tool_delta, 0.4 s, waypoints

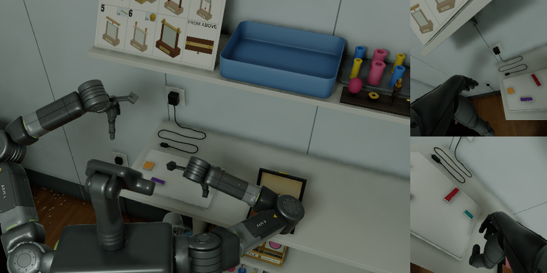R 10 1198 996, 9 99 -7, 37 3 93, 17, tips 17 23 107, 17 66 108, 6 44 74, -10 40 66, -22 39 59. L -297 932 1047, 0 100 0, 4 0 -100, 96, tips 15 12 123, 21 -106 124, 4 -106 125, -13 -107 122, -28 -104 102. Camera 1255, 0 69 73, 100 1 0

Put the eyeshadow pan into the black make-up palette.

R670500493497498503495t501506500i500500500m499500501r499500500l501500500 L499500500500500500500
